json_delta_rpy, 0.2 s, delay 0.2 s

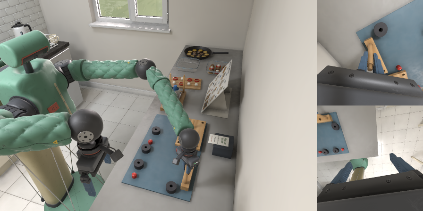R 653 -489 1311, 0 0 -100, 0 -100 0, 110. L 905 -186 1010, 0 0 -100, -71 71 0, 15. Base. Camera 935 -865 1900, -18 78 -60, 98 21 -3

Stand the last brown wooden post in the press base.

{"right": {"position": {"x": 0.3, "y": 0.0, "z": -0.1}}, "left": {"position": {"x": -0.4, "y": 0.5, "z": 17.8}, "grip": 0.07}}
